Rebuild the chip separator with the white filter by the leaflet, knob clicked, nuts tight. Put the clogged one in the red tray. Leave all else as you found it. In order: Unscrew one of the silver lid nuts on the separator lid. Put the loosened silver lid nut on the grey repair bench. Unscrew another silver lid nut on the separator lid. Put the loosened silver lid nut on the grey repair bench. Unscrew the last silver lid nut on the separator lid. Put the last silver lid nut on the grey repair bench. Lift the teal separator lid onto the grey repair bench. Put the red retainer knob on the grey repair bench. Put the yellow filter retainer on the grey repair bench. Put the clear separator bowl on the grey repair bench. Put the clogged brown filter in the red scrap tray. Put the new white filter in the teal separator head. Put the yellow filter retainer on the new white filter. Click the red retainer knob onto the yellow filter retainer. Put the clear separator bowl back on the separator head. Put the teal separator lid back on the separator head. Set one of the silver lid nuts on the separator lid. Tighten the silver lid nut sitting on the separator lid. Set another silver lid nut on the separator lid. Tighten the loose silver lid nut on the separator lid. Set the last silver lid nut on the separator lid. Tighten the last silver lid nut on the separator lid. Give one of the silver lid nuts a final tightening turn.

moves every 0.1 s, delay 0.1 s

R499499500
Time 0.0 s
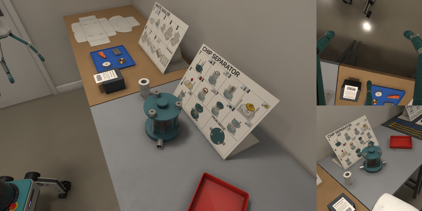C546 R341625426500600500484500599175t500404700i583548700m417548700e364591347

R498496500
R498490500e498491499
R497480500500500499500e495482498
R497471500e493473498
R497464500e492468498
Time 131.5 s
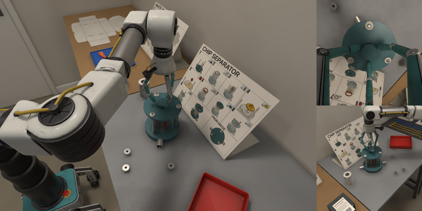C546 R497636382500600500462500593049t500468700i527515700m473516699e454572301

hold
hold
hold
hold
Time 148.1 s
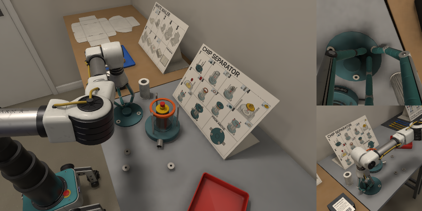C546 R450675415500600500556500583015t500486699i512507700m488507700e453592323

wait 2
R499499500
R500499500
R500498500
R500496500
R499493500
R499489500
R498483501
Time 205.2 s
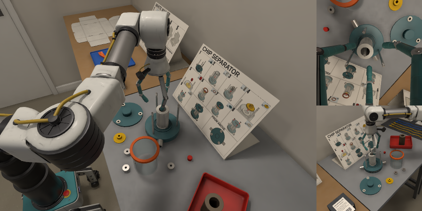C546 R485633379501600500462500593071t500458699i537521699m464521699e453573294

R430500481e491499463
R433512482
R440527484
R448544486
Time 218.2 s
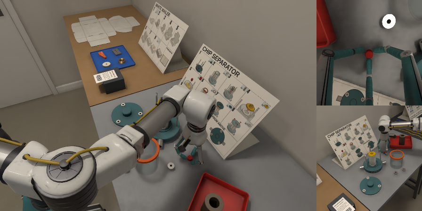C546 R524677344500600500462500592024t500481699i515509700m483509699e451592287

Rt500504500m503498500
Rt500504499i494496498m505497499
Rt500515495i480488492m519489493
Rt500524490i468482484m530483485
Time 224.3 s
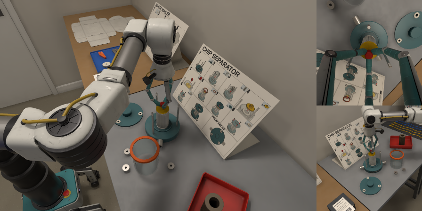C546 R497640382500600500462500593012t500487698i510506698m488506698e454577301

Rt500509497i487493495m514493495
Rt500500499i499500500m500499500
Rt500499500i501500500m499500500
Rt500499500i501501500m499501500
Rt500499499i501501499m499501499
Rt500498499i502501499m499501499
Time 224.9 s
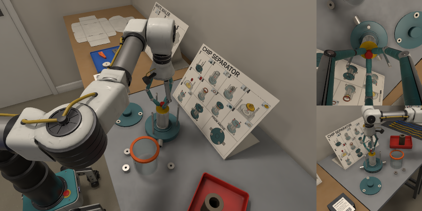C546 R497640382500600500462500593017t500485698i512507699m486507699e454576301

Rt500494500i507504500m495503500
Rt500493502i507504501m495504501
R499499500t500496502m497503501
Rm499501501
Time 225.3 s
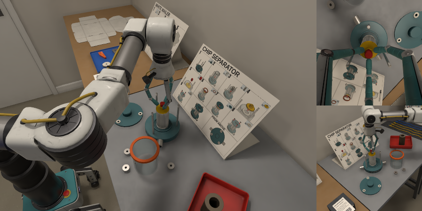C546 R497639382500600500462500593030t500478699i518511699m481511699e454576301

hold
hold
Rt500499500
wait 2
R498488500t500495500i505503500m495503500e500493500
R497478498t500490500i510506500m490506500e500486500
R494467489t500485500i514508500m486508500e498485489
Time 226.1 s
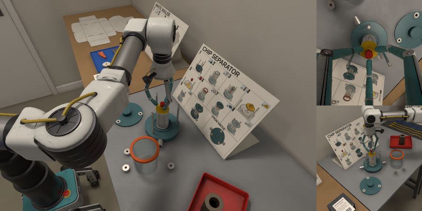C546 R497638382500600500462500592038t500474700i522513699m478513700e454575301

R489465476t500483500i515509500m485509500e496486477
R483472459t500483500i515509500m485509500e492490458
R478483443t500483500i515509500m485509500
R474492434t500483500i515509500m485509500
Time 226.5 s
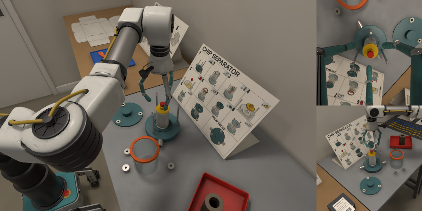C546 R493628372501600500462500593087t500449700i543525700m457525700e452571290

R472497429t500483500i515508500m485509500
R471500429i510506500
R471503431
R476519445i502501500
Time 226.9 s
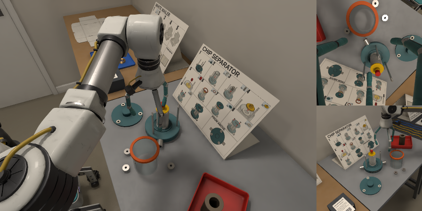C546 R486628352501600501462500593120t500433700i557533700m443533700e444572268

R483535461
R490545479
R495544491
R497531497e496509493
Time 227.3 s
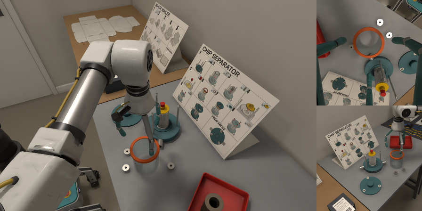C546 R481639339500600500462500592121t500433700i558534700m442534700e439578258

hold
hold
hold
hold
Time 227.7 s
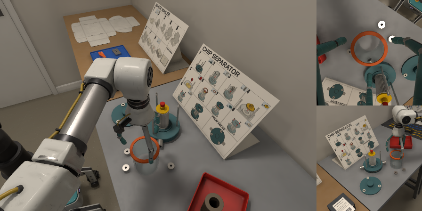C546 R481645339500600500462500593121t500433700i558534700m442534700e438578258

hold
R499511501
R500523501
R499532501
R499533501
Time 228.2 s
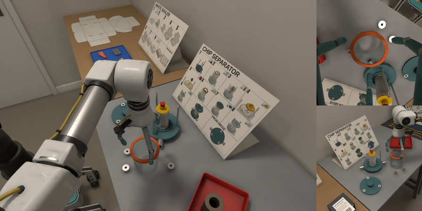C546 R481650339500600500462500593121t500433700i558534700m442534700e438581258

R499527501500500500500
R498520501
R499512501
hold
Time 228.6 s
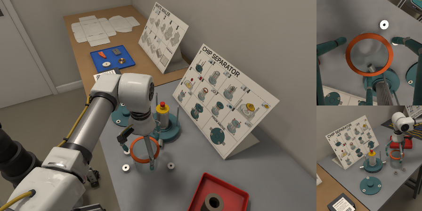C546 R481658339500600500462500593121t500433700i558534700m442534700e438583258

hold
hold
hold
Rt500502500i498499500m502499500
Rt500508500i493496500m507496500
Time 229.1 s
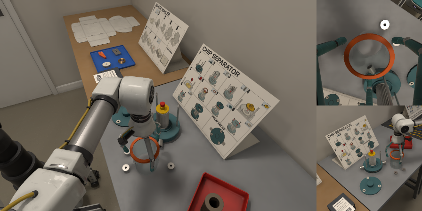C546 R481659339500600500462500593121t500433700i558533700m442534700e438584258

Rt500511500i490494500m510494500
Rt500511500i490494500m510494500
Rt500502500i499499500m501499500
Rt500512499i485492499m515491499
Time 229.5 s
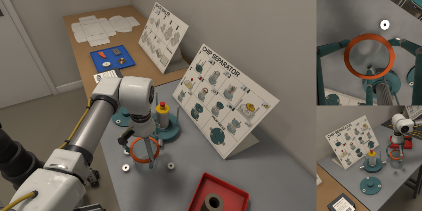C546 R481659339500600500462500593097t500445700i548527700m453528700e438584258

Rt500502500i498499500m502499500
Rt500499500m503498500
Rt500518498i478487497m522487497
Rt500537493i456474489m544475489
R498498500t500550488i441466479m558466479
